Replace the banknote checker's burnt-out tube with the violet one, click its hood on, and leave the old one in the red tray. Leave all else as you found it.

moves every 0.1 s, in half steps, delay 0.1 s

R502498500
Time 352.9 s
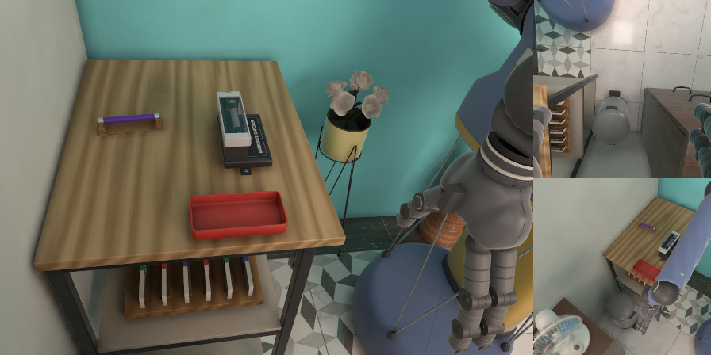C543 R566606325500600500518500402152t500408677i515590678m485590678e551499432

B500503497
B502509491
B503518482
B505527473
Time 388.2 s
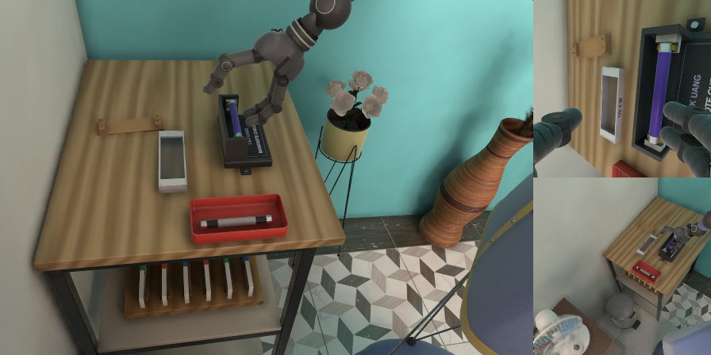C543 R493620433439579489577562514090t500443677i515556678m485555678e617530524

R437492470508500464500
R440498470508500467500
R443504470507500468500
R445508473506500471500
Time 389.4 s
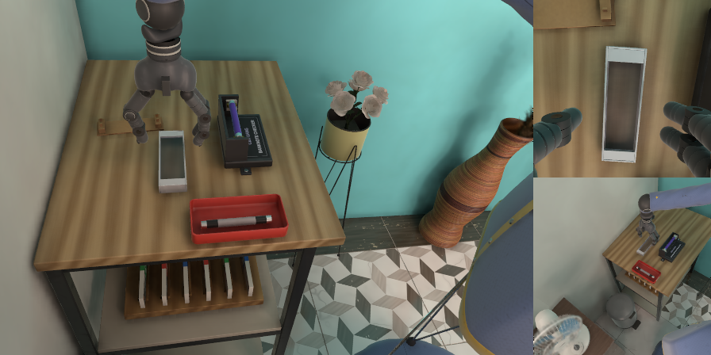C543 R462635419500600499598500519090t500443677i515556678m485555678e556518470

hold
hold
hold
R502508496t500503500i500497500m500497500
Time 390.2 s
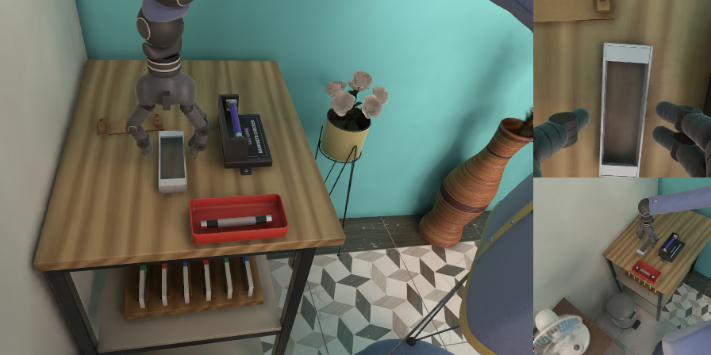C543 R462643419500600500598500519070t500453677i515545678m485545678e554522470

R500526497t500512500i500488500m500488500
R500512497t500507498i500494499m500494499
Rt500515495i500489497m500489497
Rt500526491i500481494m500481494
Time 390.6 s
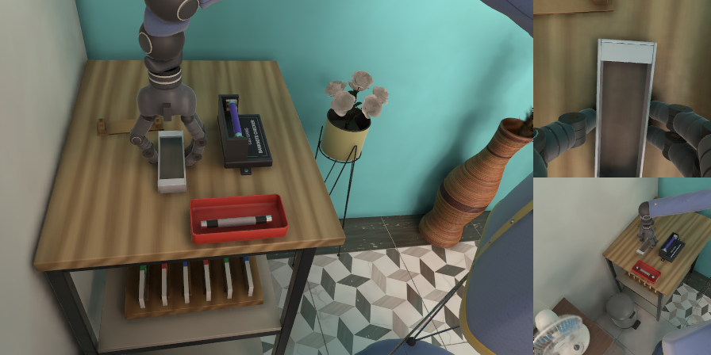C543 R462648419500600500598500519052t500462677i515536678m485536678e553526471

Rt500528490i500479494m500479494
R502496496t500529490i500478494m500477494
R503484497t500529491
R504466502
R513440510502500499500
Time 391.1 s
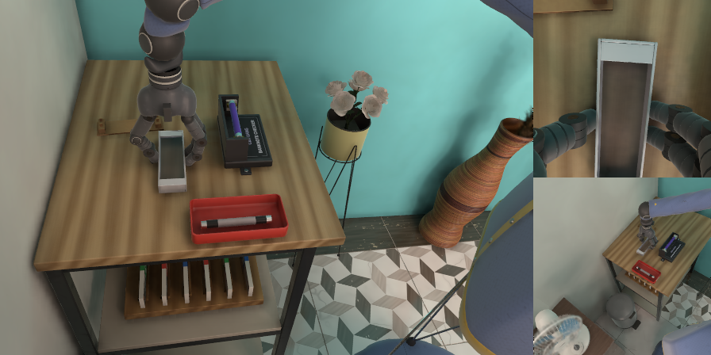C543 R463647419500600500598500519049t500464676i515535677m485535677e553526471

R528422518500500497500
R546418532499500493500e537444516
R558426543498500489500e544424505
R567438550498500486500e546430508
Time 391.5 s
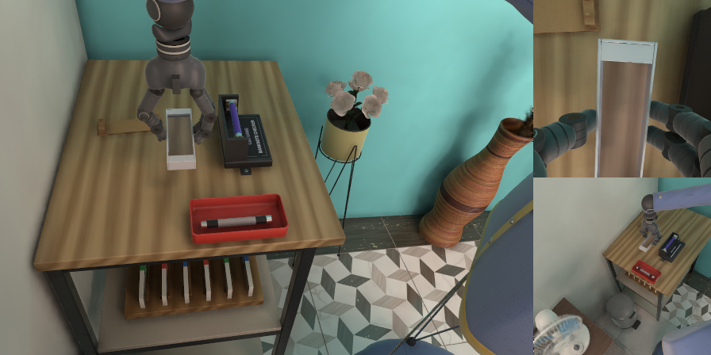C543 R469633423502600500598498519049t500464676i515535677m485535677e560515474

R573450554500500484500
R574468555498500483500e541460517
R570484554497500484500e536460508
R551500538e523480509
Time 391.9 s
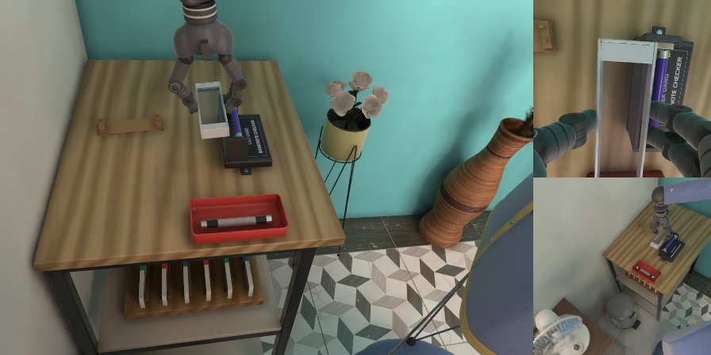C543 R484622435512599498598488519049t500464676i515535677m485535677e571502478

R527512519
R511510506
R503502500502500499500
hold
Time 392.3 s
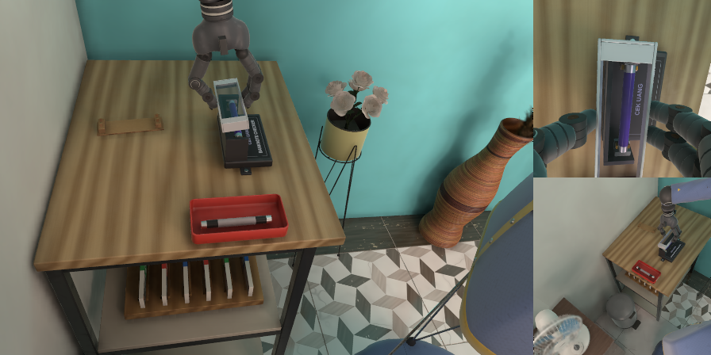C543 R491624441516599497597485519049t500464676i515535677m485535677e575500480

hold
hold
hold
R502506499500500497500
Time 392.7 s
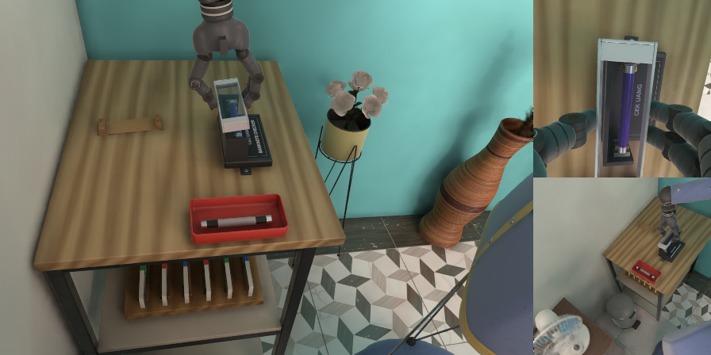C543 R492624441516599498597484519049t500464676i515535677m485535677e575499480

R503512497
R502514496
R502510496
R506506495500500500500
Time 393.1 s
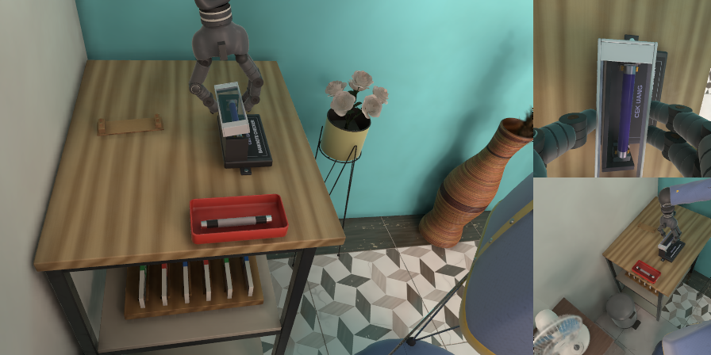C543 R492626441518598498597483519049t500464676i515535677m485535677e574501480

R511502491
R512504492501500510500
R510506494503500519500
R507508496503500521500
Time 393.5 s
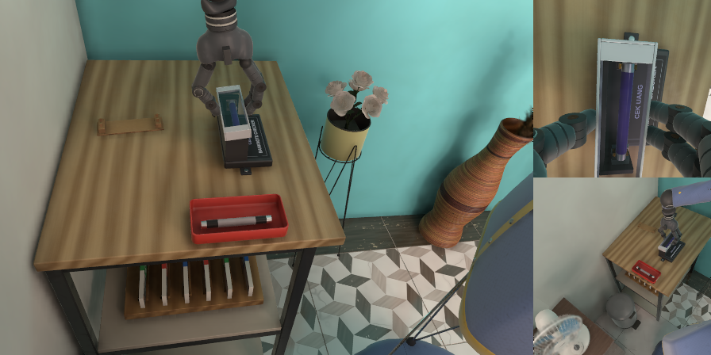C543 R493628440513599498597488519049t500464676i515535677m485535678e576502483

R506510498501500520500
R503506497500500513500
hold
hold
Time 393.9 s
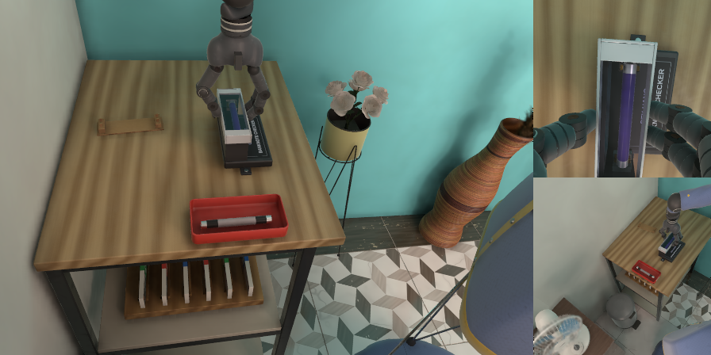C543 R494630440501600500598499519049t500464676i515535677m485535678e582503490

hold
R500506497
R500518497
R500524497
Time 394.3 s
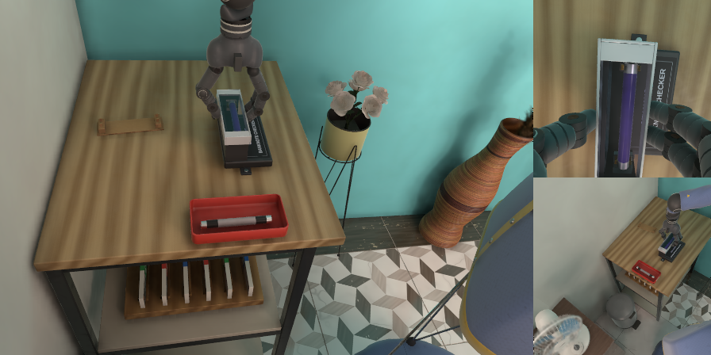C543 R494631440501600500598499519049t500464676i515535677m485535678e582503490

R500522497
R500524497
hold
hold
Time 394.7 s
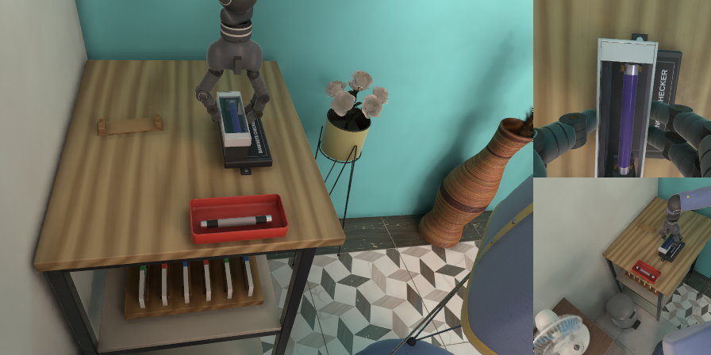C543 R493632440501600500598499518049t500464675i515536677m485536677e581505490

hold
R503516497t500514497i500488498m500488498
R503510497t500499500i500499500m500499500
R502506496t500499500i500501500m500501500
R502502496t500498500i500502500m500502500
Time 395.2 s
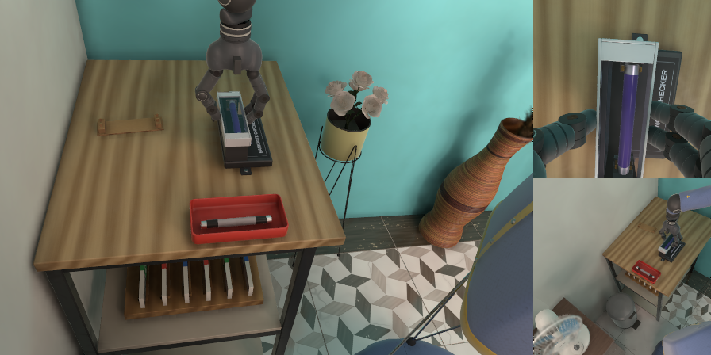C543 R493633440501600499598499519052t500463675i515537677m485537677e581505490

R502494496t500497500i500503500m500503500
R502488496t500492500i500508500m500508500
R500478497t500483501i500516501m500516501e503486495
R502464499t500479501i500520501m500520501
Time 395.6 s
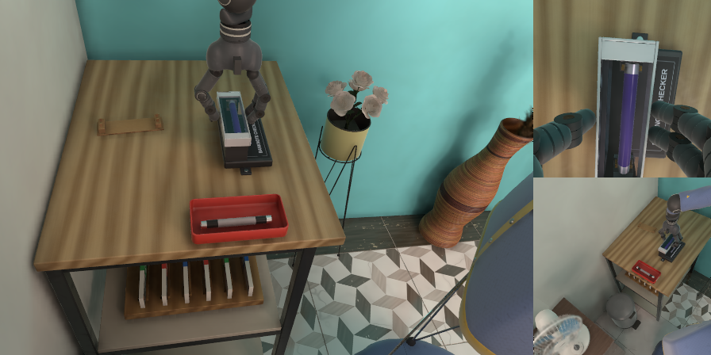C543 R494632440501600499598499519064t500457676i515543677m485543678e582505490

R500438497m500515500
R500416497
R500406497
R500410497
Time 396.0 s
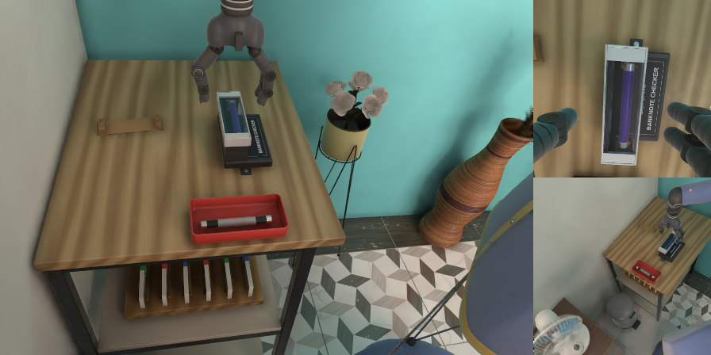C543 R493617440501600499598499519099t500439676i515560678m485560678e585497488

R500432497e514464483
R500456497
R500480497
hold
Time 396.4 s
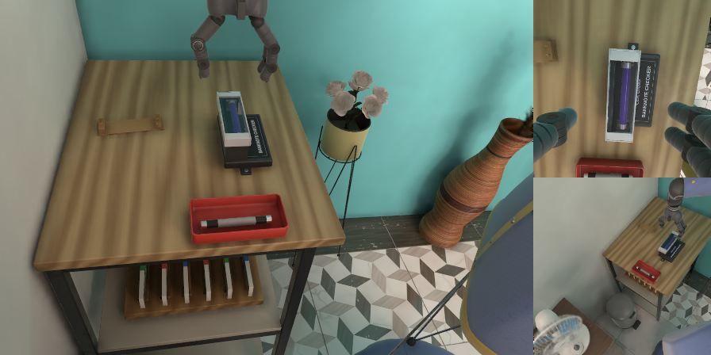C543 R494605440501600499598499519100t500438676i515560678m485561678e590489485

hold
hold
hold
hold
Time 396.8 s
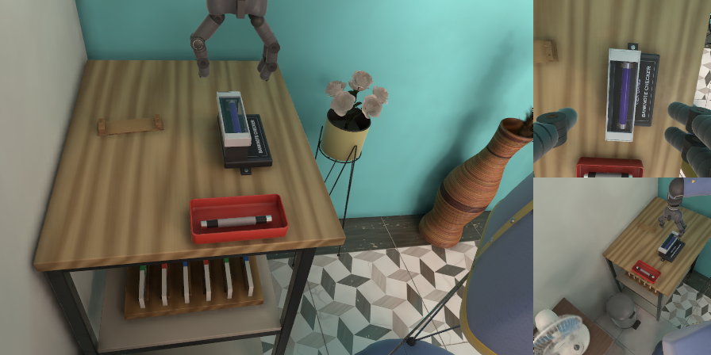C543 R494605440501600499598499519100t500438676i515560678m485561678e590489485

hold
hold
hold
hold
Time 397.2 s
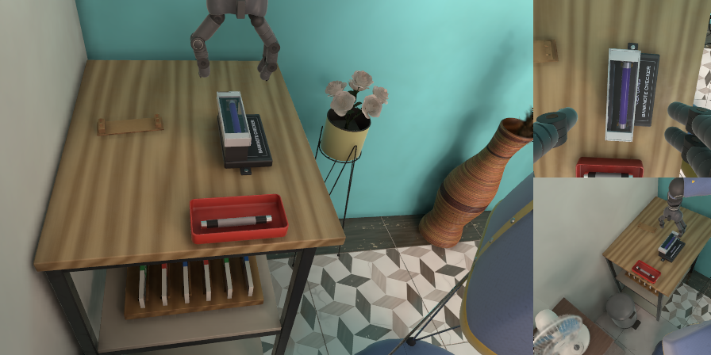C543 R494605440501600499598499519100t500438676i515560678m485561678e590489485

done
